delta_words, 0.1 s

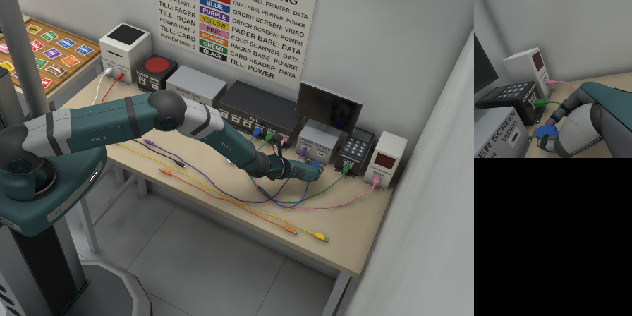R 318 1138 1015, 46 53 72, 84 2 -55, 7, tips 15 31 125, 16 61 126, 6 45 65. Base. Camera 2039, 5 74 67, 100 -6 0

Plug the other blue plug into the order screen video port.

R right 7 down 5 away 15 tipnear 1 ccw 1 tipleft 2 close 7t501509497i501491497m500500498 B500500500
